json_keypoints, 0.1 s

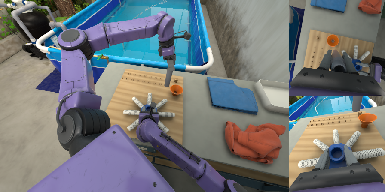R 357 292 95, 61 57 -54, 68 -73 0, 46. L 550 324 281, 21 -27 -94, -80 -59 -1, 35. Base. Head 47 53. Camera 101 55 678, 41 44 -80, 73 -68 0
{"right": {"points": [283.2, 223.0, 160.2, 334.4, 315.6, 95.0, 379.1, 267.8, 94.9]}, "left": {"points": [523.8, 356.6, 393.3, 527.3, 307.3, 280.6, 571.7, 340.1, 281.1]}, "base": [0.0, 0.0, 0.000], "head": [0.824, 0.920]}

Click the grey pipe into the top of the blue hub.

{"right": {"points": [282.8, 223.0, 160.7, 337.5, 311.9, 95.3, 375.4, 271.3, 95.4]}, "left": {"points": [467.7, 347.8, 395.3, 463.4, 301.0, 282.6, 504.9, 319.4, 282.5]}, "base": [0.0, 0.0, -0.001], "head": [0.823, 0.919]}
